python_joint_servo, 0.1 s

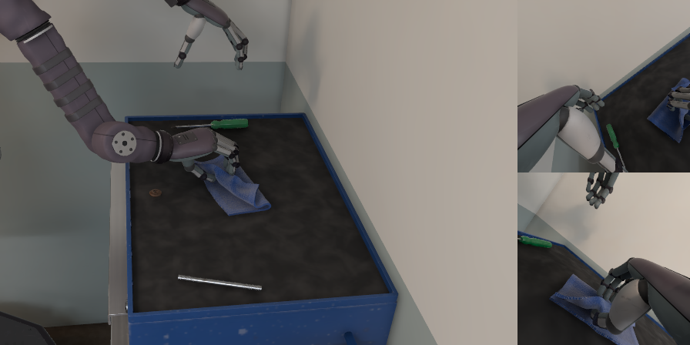R joints -55 49 -54 124 -13 -49 25, 682 -106 31, 55 16 -82, 79 22 58, 25, tips 15 22 139, 21 62 140, 4 62 140, -13 62 136, -28 65 121. L joints -4 28 32 90 -61 55 55, 674 60 204, 0 0 -100, -100 0 0, 114, tips 15 24 137, 21 -109 141, 4 -109 141, -13 -110 136, -28 -111 118. Torso joints 521. Camera 506 -1236 763, 19 82 -54, 98 -18 7
right.servo_j([-0.965, 0.856, -0.950, 2.165, -0.235, -0.848, 0.438])
right.gripper.move(0.025)
right.move_thumb(0.015, 0.022, 0.139)
right.move_index(0.021, 0.062, 0.140)
right.move_middle(0.004, 0.062, 0.140)
right.move_ring(-0.013, 0.062, 0.136)
right.move_little(-0.028, 0.065, 0.121)
left.servo_j([-0.064, 0.482, 0.559, 1.571, -1.072, 0.966, 0.965])
left.gripper.move(0.114)
left.move_thumb(0.015, 0.024, 0.137)
left.move_index(0.021, -0.109, 0.141)
left.move_middle(0.004, -0.109, 0.141)
left.move_ring(-0.013, -0.110, 0.136)
left.move_little(-0.028, -0.111, 0.118)
torso.move(0.521)

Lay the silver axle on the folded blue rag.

right.servo_j([-0.967, 0.853, -0.951, 2.171, -0.235, -0.851, 0.436])
right.move_thumb(0.015, 0.025, 0.139)
right.move_index(0.021, 0.063, 0.140)
right.move_ring(-0.013, 0.059, 0.136)
right.move_little(-0.028, 0.062, 0.121)
